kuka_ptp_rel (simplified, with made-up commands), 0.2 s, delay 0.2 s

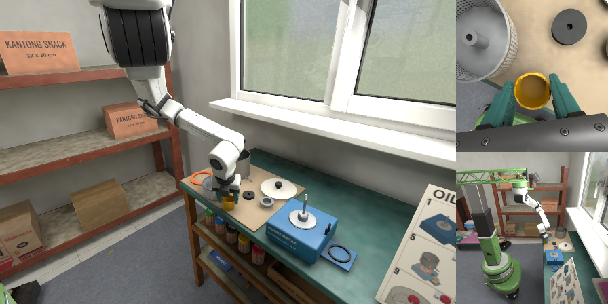R joints -63 63 135 123 -23 -81 66, 579 5 47, 27 16 -95, 51 -86 0, 50. Torso joints 525. Base. Camera 91 -445 562, 66 61 -43, 67 -74 -2

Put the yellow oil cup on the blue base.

PTP_REL {A1 0.00, A2 0.29, A3 -0.26, A4 0.51, A5 -0.32, A6 -0.32, A7 -0.02}
GRIP(45.0)
